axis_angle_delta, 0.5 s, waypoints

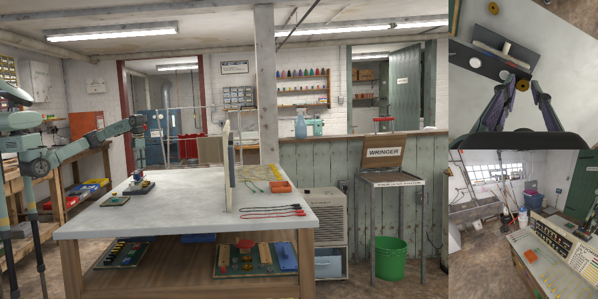R 762 90 998, 0 0 -100, -34 94 0, 30. Base. Camera 1144 -1887 1316, 5 99 -13, 100 -6 -6

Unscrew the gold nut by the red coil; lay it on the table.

position: 0.0 0.0 0.0; rotation: 0.00 0.00 -1.00 66.5
